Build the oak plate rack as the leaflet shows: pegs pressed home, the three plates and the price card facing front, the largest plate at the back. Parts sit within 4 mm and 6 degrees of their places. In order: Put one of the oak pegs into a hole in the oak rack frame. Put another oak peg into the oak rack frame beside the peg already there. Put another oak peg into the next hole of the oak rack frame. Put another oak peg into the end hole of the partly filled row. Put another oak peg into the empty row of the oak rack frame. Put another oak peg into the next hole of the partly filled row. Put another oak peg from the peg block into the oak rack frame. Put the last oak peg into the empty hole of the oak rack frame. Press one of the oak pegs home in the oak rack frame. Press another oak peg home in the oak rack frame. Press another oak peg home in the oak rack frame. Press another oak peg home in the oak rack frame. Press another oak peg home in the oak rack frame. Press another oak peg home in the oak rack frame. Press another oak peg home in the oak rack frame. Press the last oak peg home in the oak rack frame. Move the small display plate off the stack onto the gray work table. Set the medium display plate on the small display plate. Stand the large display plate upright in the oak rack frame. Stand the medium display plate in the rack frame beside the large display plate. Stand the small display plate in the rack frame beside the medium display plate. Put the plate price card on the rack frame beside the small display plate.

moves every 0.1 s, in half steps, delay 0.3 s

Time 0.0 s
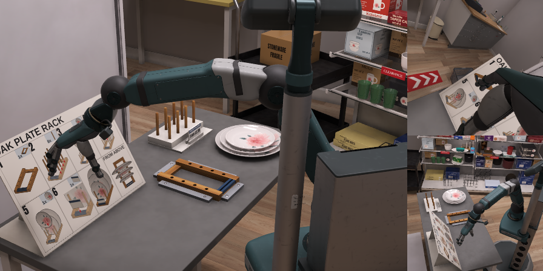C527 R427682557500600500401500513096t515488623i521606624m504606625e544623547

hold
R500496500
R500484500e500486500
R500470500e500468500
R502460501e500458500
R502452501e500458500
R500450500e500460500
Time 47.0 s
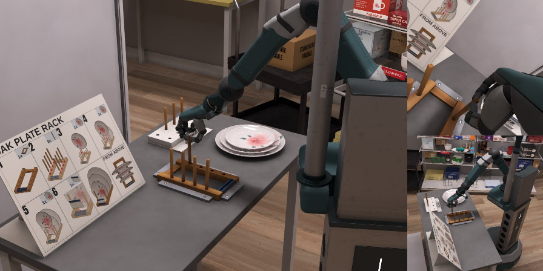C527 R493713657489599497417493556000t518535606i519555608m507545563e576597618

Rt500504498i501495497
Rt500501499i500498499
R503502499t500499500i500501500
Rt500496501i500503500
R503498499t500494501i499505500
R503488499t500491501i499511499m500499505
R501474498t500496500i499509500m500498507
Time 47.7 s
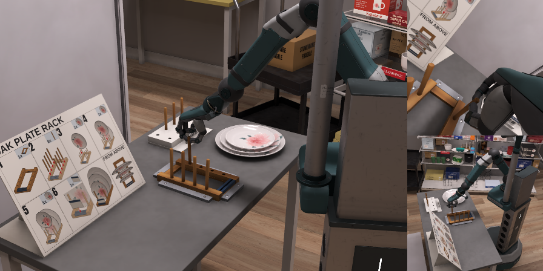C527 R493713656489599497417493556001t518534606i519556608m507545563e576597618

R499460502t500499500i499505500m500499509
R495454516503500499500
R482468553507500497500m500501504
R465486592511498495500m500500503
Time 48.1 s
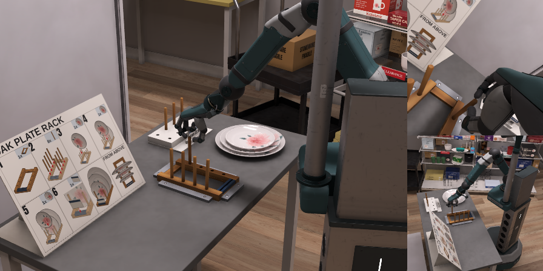C527 R493710656489599497417493556013t517527607i518566607m507543568e579595616

R454498616513496494500
R453500625516496494500
R454500628516496494500
R455502631516494494500
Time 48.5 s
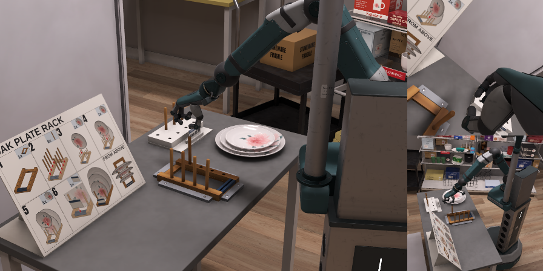C527 R488704671492600502416492554012t518528607i517566608m507543574e575599623

R456504624516494494500
R461504611513494494500
R472514582512496496500
R484524549508496498500
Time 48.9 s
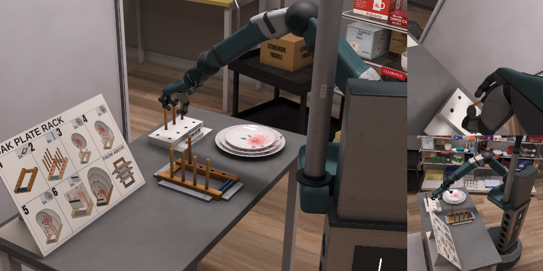C527 R477704698497599513414491550012t518528607i517566608m507543574e567614635

R495516523
R499506509
hold
R500500500
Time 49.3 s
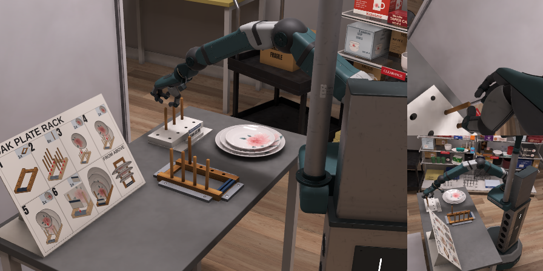C527 R472707714500598519412491546012t518528607i517566608m507543574e562624642

R501500498t500505499i501495500
R501512498
R500526500i501495500
R498528499t500502500i500495500
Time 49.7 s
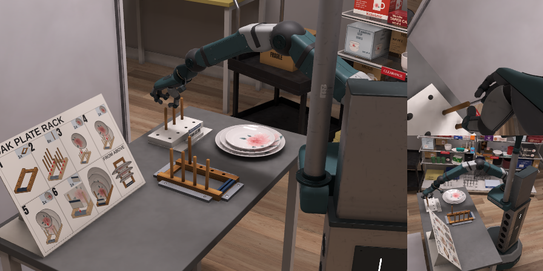C527 R472708714499598520412490546011t518528607i517565608m507543574e562625642

R500522500t500501500i500495500
R500512500t500502500i500495500
R500504500t500503500i501495500
Rt500504500i501495500
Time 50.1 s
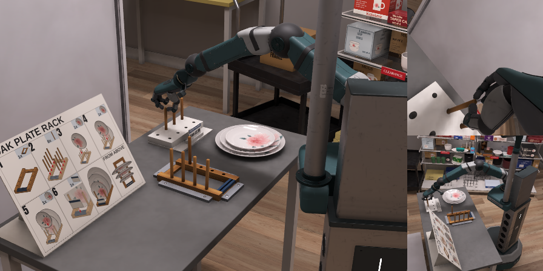C527 R472713714499598520412490546003t518533606i518558608m507543574e561627643

R500502500t500500499i500499499
R500502500t500502498i500497497m500500498
R500496500t501504497i501496496m500500497
R500476500
R503456499t501505498i501495498m500500497
